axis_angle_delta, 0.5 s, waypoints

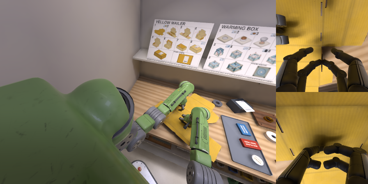R 594 104 18, 21 10 -97, -9 99 8, 0, tips 0 1 147, 18 11 108, -18 11 108, -18 -11 108. L 639 245 70, 14 2 -99, -8 100 0, 47, tips 18 31 147, 18 -31 147, -18 -7 144, -18 7 145. Base. Head 54 46. Camera 77 65 747, 40 56 -72, 81 -58 0

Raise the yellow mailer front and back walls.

right position: -0.4 -0.3 -1.9; rotation: -0.47 0.88 0.02 1.4; gripper: 1.0; thumb: 0.5 -1.6 0.7; index: 0.0 0.1 0.1; middle: 0.0 0.0 0.0; ring: 0.0 0.0 0.0
left position: -4.8 -0.4 -0.3; rotation: -0.09 1.00 0.01 6.9; gripper: 4.7; thumb: 0.0 0.0 0.0; index: 0.0 0.0 0.0; middle: 0.0 1.6 -0.9; ring: 0.0 -1.6 -0.9
base: 0.0 0.0 0.0
